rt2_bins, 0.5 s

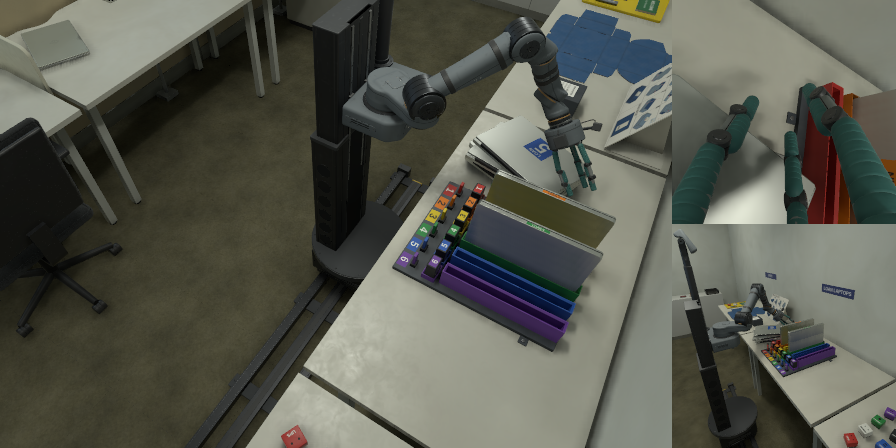R 694 93 113, 67 -33 -67, 60 -29 75, 60. Base. Camera 589 -1126 1192, -33 51 -79, 84 54 0

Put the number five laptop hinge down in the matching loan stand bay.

0 78 152 126 128 128 128 136 128 128 128
